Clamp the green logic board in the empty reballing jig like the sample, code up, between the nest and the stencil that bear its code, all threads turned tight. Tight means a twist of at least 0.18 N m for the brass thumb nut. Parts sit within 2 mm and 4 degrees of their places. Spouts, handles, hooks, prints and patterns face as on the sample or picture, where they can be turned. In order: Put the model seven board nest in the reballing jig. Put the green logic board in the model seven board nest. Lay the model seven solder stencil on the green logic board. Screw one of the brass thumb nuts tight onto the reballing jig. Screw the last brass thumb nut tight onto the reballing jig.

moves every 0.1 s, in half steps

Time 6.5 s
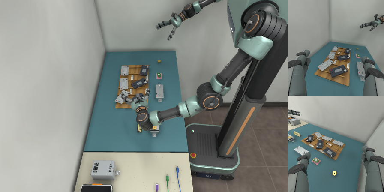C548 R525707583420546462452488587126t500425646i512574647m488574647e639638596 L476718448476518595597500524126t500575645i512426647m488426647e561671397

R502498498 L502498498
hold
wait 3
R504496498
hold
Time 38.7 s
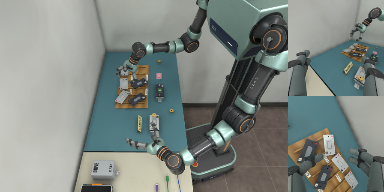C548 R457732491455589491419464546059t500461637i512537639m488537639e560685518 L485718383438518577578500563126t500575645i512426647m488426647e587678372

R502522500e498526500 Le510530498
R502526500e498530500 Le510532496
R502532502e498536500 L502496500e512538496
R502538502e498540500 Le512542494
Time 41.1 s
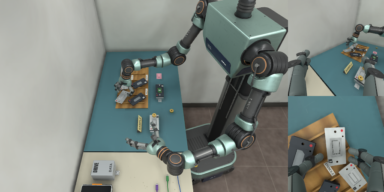C548 R452763490482598497412486545059t500461637i512537639m488537639e542705513 L485718383438519577578500563126t500575645i512426647m488426647e595704368

R484520496505500468500
R490522498505500474500
R496522500504500480500
R502524500
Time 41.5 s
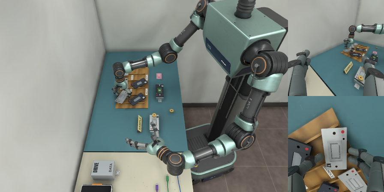C548 R450769489500600500411500545059t500461637i512537639m488537639e527696508 L485718383438519577578500563126t500575645i512426647m488426647e595704368

R502518500
R502510502
R502504504500500500500i500501500
hold
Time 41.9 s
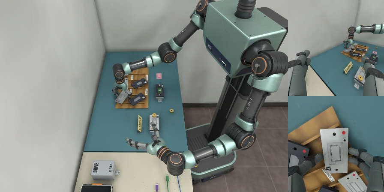C548 R450771489500600500411500545059t500461637i512537639m488537639e526694507 L485718383438519577578500563126t500575645i512426647m488426647e595704368

hold
hold
Ri500502500m500501500
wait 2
Rt500504495i500496493m500496493
Rt500505493
R502498502t500504496i500499500m500500501
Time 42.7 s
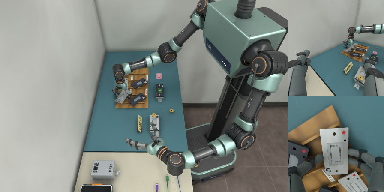C548 R450771489500600500411500545054t500464633i512535633m488535633e526694507 L485718383438519577578500563126t500575645i512426647m488426647e595704368

Rt500501502i500500503m500500503
hold
Rt500502501i500498500m500497499
hold
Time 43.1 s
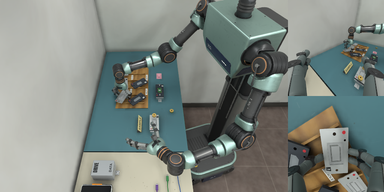C548 R450771489500600500411500545054t500464635i512535636m488535636e526694507 L485718383438518577578500563126t500575645i512426647m488426647e595704368

hold
hold
hold
R504484502
R506468502
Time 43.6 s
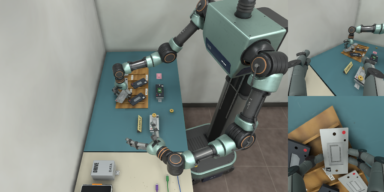C548 R450769489500600500411500545054t500464635i512535636m488535636e526695507 L485718383438519577578500563126t500575645i512426647m488426647e595704368

R518452504500496500500
R538444507500492500500
R566450512500486500500
R588462516500482500500
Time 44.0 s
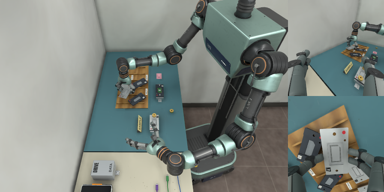C548 R459759491500600500408500538054t500464635i512535636m488535636e535701511 L485718383438518577578500563126t500575645i512426647m488426647e595704368

R602480516500480500500
R606490517500480500500
R608496517500478498500
R608498517500478498500
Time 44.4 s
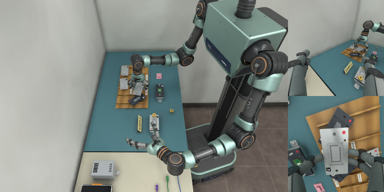C548 R481757494499600500403499524054t500464635i512535636m488535636e555710517 L485718383438518577578500563126t500575645i512426647m488426647e595704368

R606500515500478498500
R606500517500478498500
R602498518500478500500
R596500516500482500500
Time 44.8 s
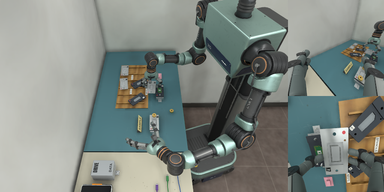C548 R503757498499600500400499508054t500464635i512535636m488535636e575713522 L485718383438518577578500563126t500575645i512426647m488426647e595704368

R580508514500486498500
R562516511500492498500
R538520507
R518522504500498500500
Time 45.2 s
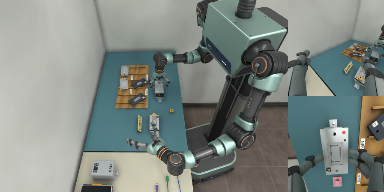C548 R514760499500600500400500503054t500464635i512535636m488535636e588712524 L485718383438518577578500563126t500575645i512426647m488426647e595704368

R506522502
R504518500
R502510500
hold
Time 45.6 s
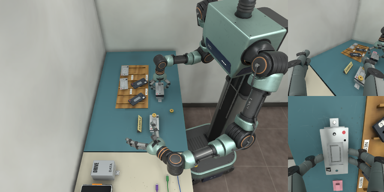C548 R514764499500600500400500502054t500464635i512535636m488535636e590711524 L485718383438518577578500563126t500575645i512426647m488426647e595704368

hold
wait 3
R502502502496500502500
R502504504494502504500
R502504504
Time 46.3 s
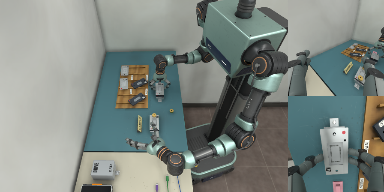C548 R514765499499600498400499503054t500464635i512535636m488535636e590711526 L485718383438518577578500563126t500575645i512426647m488426647e595704368

R502502502498500502500
R500500502498500502500
hold
R502498502
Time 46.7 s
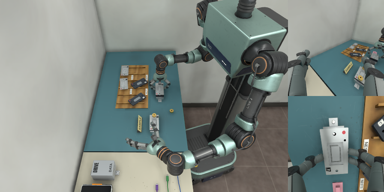C548 R514765500497600497400498503054t500464635i512535636m488535636e591711527 L485718383438519577578500563126t500575645i512426647m488426647e595704368

hold
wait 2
R502500500
hold
R502504500
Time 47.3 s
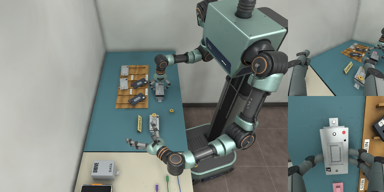C548 R514765500497600497400498503054t500464635i512535636m488535636e591711527 L485718383438519577578500563126t500575645i512426647m488426647e595704368

R502506500
R502506502
R502502502
hold
hold
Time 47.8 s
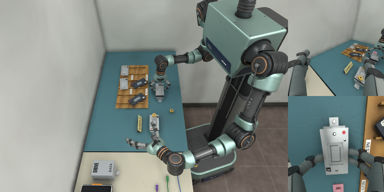C548 R514766500498600497400498503054t500464635i512535636m488535636e591711527 L485718383438519577578500563126t500575645i512426647m488426647e595704368

R502504500
R502510500
R502510502
hold
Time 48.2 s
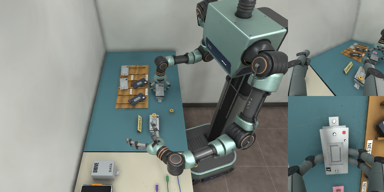C548 R514768500497600497400498503054t500464635i512535636m488535636e591711527 L485718383438519577578500563126t500575645i512426647m488426647e595704368

hold
R502500500
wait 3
Rt500501500m500499500
Rt500501500i500499500m500500501
Rt500499501i500502502m500502502
Rt500498503i500503504m500503504
hold
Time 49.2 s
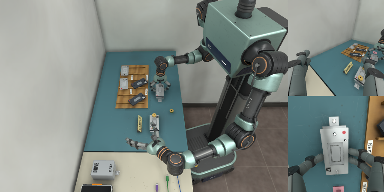C548 R514768500497600497400498503058t500462636i512537638m488538638e592711526 L485718383438519577578500563126t500575645i512426647m488426647e595704368

Rm500501502
R500498502
hold
Rt500499501
hold
R502488500i500501500
R502472500t500499500
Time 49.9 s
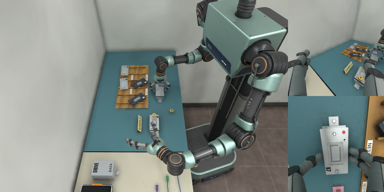C548 R514768500497600497400498503060t500461639i512538640m488538640e591711527 L485718383438519577578500563126t500575645i512426647m488426647e595704368

R502462500500482504500
R500460500500454512500
R500464500502430518500
R496468496503418522500
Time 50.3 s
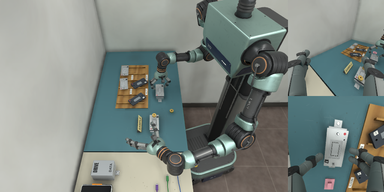C548 R514760499491600496403491476061t500460639i512539639m488538640e594710528 L485718383438518577578500563126t500575645i512426647m488426647e595704368

R494474492505414522500
R490478488509414524500
R486484486513414526500
R482488482515414528500
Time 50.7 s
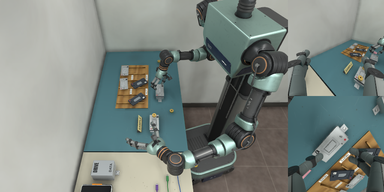C548 R511756497478597492438480424061t500460639i512539639m488538640e599709526 L485718383438519577578500563126t500575645i512426647m488426647e595704368

R482494482517418526500
R484498484519422526500
R484500484517434522500
R484500484514452518500
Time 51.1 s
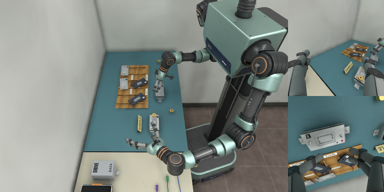C548 R507755493467594489489485402061t500460639i512539639m488538640e602708522 L485718383438518577578500563126t500575645i512426647m488426647e595704368

R486498488510470512500
R494498494
hold
hold
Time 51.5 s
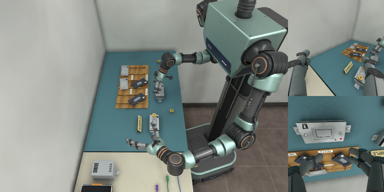C548 R505755491464593489503489401061t500460639i512539639m488538640e603709519 L485718383438518577578500563126t500575645i512426647m488426647e595704368

hold
hold
hold
R502500502
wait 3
B498503501
B491512504
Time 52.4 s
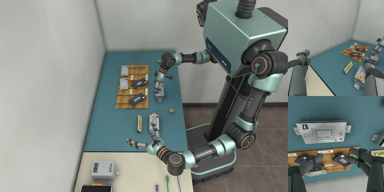C548 R505755491464593489503489401061t500460639i512539639m488538640e603709519 L485718383438519577578500563126t500575645i512426647m488426647e595704368

B482524509
B473536513
B467544517
B463548518
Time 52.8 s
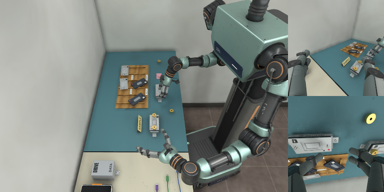C548 R517755479464593487506489401061t500460639i512539639m488538640e614708510 L501718370436519574576500565126t500575645i512426647m488426647e612704358

B463548518
B467543516
B475534513
B484522508
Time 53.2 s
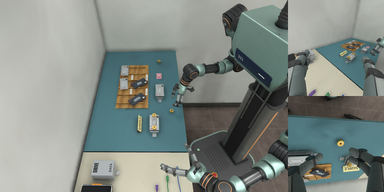C548 R536755460464592486511489401061t500460639i512539639m488538640e630709497 L525718350432518571573500569126t500575645i512426647m488426647e635704345

B494509504
hold
hold
hold
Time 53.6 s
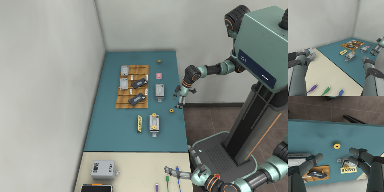C548 R537755459465593485512489401061t500460639i512539639m488538640e632709496 L526718349432519571572500569126t500575645i512426647m488426647e637704344

hold
hold
hold
hold
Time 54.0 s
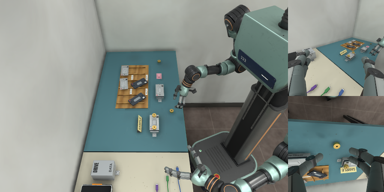C548 R538755458465592486512489401061t500460639i512539639m488538640e632709495 L527718348432518571572500569126t500575645i512426647m488426647e638704344

hold
hold
hold
R496508498502500494500t500505495i500492491m500492491
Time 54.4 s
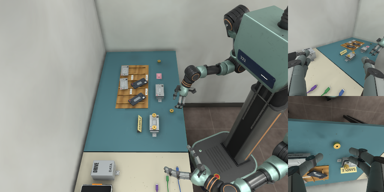C548 R537755459465593485512489401061t500460639i512539639m488538640e632709495 L527718349432519571572500569126t500575645i512426647m488426647e637704344

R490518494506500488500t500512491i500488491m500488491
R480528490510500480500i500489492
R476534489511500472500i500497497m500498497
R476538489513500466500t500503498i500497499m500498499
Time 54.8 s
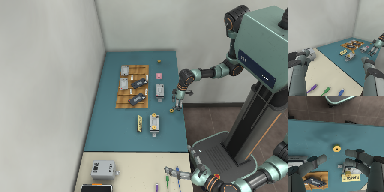C548 R534761457478597491510493401038t500472630i512527631m488527631e621712490 L527718348432519571572500569126t500575645i512426647m488426647e638704344

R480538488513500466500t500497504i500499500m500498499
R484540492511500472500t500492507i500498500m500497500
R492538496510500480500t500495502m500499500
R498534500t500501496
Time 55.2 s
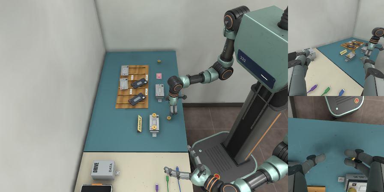C548 R531769455498600499510500400042t500466635i512526630m488526630e606713485 L527718348432519571572500569126t500575645i512426647m488426647e638704344

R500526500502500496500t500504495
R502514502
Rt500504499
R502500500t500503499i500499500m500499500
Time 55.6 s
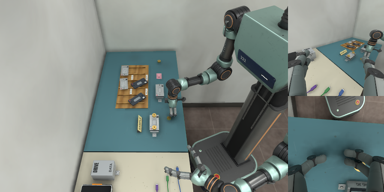C548 R531773455500600500510500400038t500470630i512526630m488526630e605713484 L527718348432519571572500569126t500575645i512426647m488426647e638704343

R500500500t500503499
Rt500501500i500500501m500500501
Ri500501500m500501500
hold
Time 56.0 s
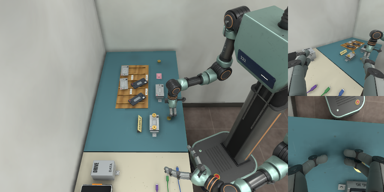C548 R531773455500600500510500400035t500473629i512525631m488525631e605713484 L527718348432519571572500569126t500575645i512426647m488426647e638704343

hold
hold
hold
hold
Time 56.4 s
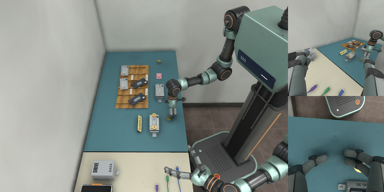C548 R531773455500600500510500400036t500473629i512526630m488526630e605713484 L527718348432518571572500569126t500575645i512426647m488426647e638704343

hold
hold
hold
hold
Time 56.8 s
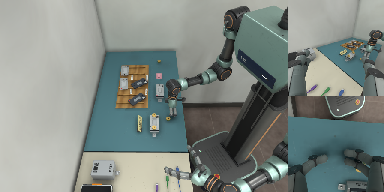C548 R531773455500600500510500400036t500473629i512526630m488526630e605713484 L527718348432518571572500569126t500575645i512426647m488426647e638704343

R502480502
R502460502498500502500
R502444502496500508500
R504446502492500514500
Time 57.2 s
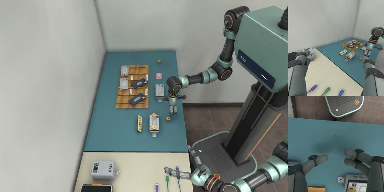C548 R531767455498600499510499400036t500473629i512526630m488526630e606713485 L527718348432518571572500569126t500575645i512426647m488426647e638704343

R506458504489500524500
R506472506487500532500
R508480508487500534500
R506482508487500532500
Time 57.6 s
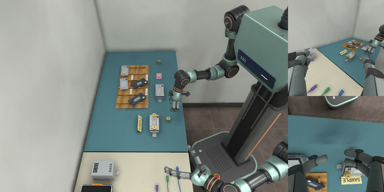C548 R531760456478597491511493401036t500473629i512526630m488526630e618712489 L527718349432518571572500569126t500575645i512426647m488426647e638704343

R506486508489500526500
R504488506490500518500
R502492504494500510500
hold
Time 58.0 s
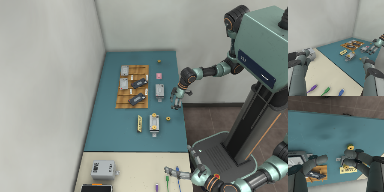C548 R532757456464592484512488401036t500473629i512526630m488526630e626710494 L527718348432518571572500569126t500575645i512426647m488426647e638704344

hold
hold
B500500505
B500500519
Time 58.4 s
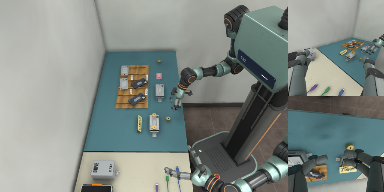C548 R531757455464592484513488402036t500473629i512526630m488526630e626710494 L528718347431519570571500570126t500575645i512426647m488426647e638704343

B500500535
B500500542
B500500535
B500500519
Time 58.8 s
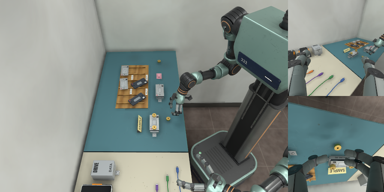C548 R530757443466592481523488403036t500473629i512526630m488526630e621710492 L538718335424518563564500577126t500575645i512426647m488426647e648704343

hold
hold
hold
R502498502
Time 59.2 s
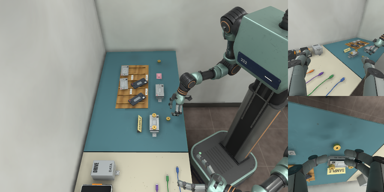C548 R530758444466592480523488403036t500473629i512526630m488526630e620710492 L538718336424519563564500577126t500575645i512426647m488426647e648704343

hold
hold
hold
hold
R494508498504500494500
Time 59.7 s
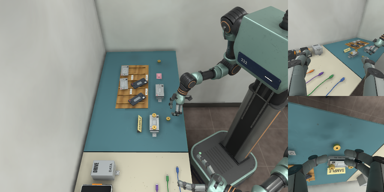C548 R530757444466592481523488403036t500473629i512526630m488526630e620710492 L538718336424518563564500577126t500575645i512426647m488426647e648704343

R488516492508500488500
R482522486512500480500
R480526486515500472500
R480528486517500468500
